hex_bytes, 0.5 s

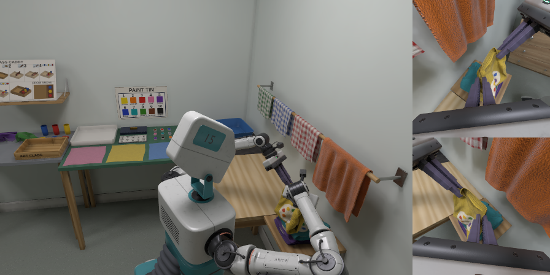R 443 791 988, 38 70 61, 84 0 -54, 7. L 420 789 1110, 53 71 -47, -66 0 -75, 8. Base. Camera 1024, 1 44 90, 100 -2 0

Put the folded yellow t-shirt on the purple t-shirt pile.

74098CAB57E5930804F1B73A64EAAA7EF8977F0F0D800800800
